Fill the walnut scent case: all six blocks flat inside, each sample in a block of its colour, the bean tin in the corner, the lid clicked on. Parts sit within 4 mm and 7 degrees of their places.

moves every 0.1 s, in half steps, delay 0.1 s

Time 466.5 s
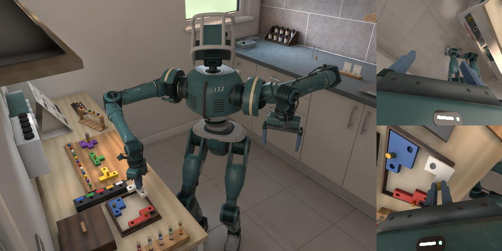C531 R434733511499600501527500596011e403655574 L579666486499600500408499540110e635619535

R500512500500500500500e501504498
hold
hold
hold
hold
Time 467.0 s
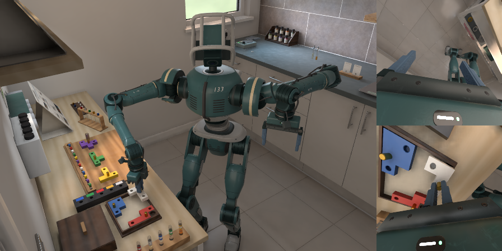C531 R434738510500600500530500595011e404657574 L579666486499600500408499540110e635619535

R497500497
R495502496499500502500
R497506497
R500508500
R500508500
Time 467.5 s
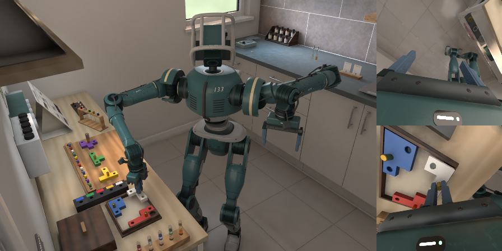C531 R433738509499600499530501595011e404657574 L579666486499600500408499540110e635619535

R500508500
R500510500
R502510501
R502510501
R502510501
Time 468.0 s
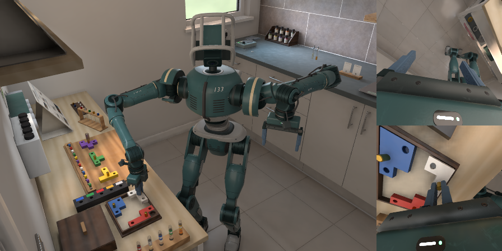C531 R434741509499600499530501595011e404658573 L579666486499600500408499540110e635619535

R499508502
R499506502
R500506500
R500506500
R500504500
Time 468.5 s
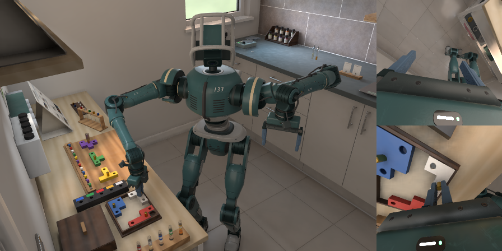C531 R434743509499600499530501595011e404659573 L579666486499600500408499540110e635619535

hold
hold
R500502500500500500510
R500502500500500500509
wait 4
R500492500
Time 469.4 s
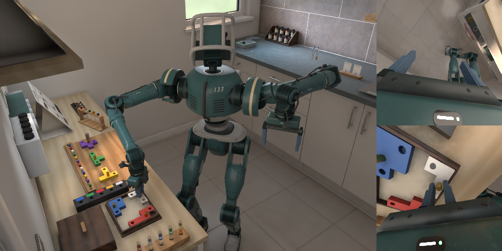C531 R434744509499600499530501595020e404660573 L579666486499600500408499540110e635619535

R500484500
R499468502
R495456506
R483458522
R465470544
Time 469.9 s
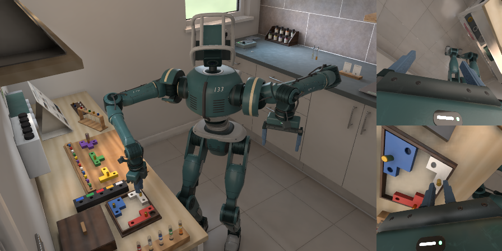C531 R433736510499600499530501595020e403657575 L579666486499600500408499540110e635619535

R445484566
R432496584501500498505
R427500593e465492605
R424500596e472494611
R424500596e481498613
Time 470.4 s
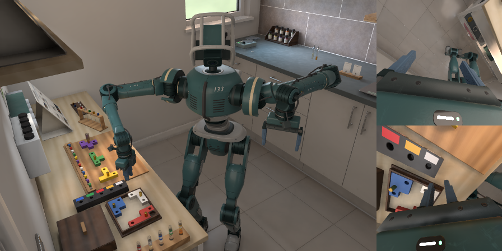C531 R416733531499600499530501595025e394654596 L579666486499600500408499540110e635619535

R424502596e491502611
R423500595e499504611
R423500595500502500500e508506610
R422500596e516506604
R423500595500500500500
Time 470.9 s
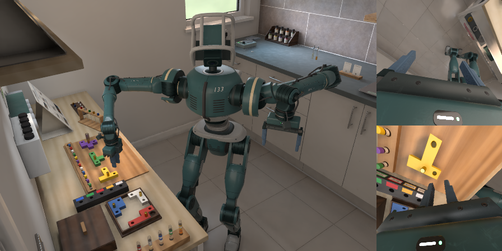C531 R395733557499600499531501595025e393654626 L579666486499600500408499540110e635619535

R423500595
R424500596
R424500596
R422500596e530508557
R422502596e529512549
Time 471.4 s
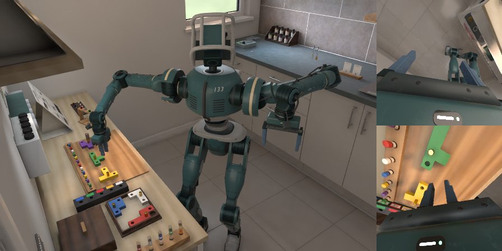C531 R375733583500600499531501595025e400656649 L579666486499600500408499540110e635619535

R423500595
R423500595
R422500596
R421500593
R423500592e503506503
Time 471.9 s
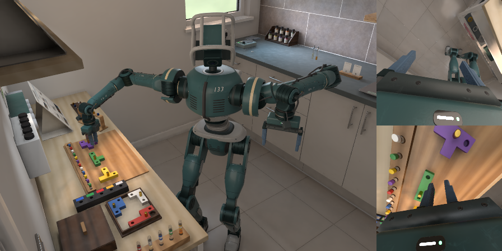C531 R354733609500600499531501595025e406657659 L579666486499600500408499540110e635619535

R432500584e495508496
R445500569e492504491
R465506544
R482508521
R493508508
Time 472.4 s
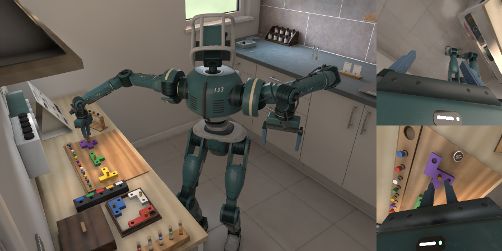C531 R339734626500600499531501595025e405658658 L579666486499600500408499540110e635619535

hold
hold
hold
R500502500
R500508500
R500520500
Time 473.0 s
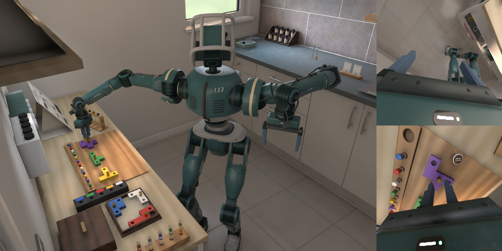C531 R339735627499600499531501595025e405658657 L579666486499600500408499540110e635619535

R500530500
R498536499
R498534499
R500524500
R501512498
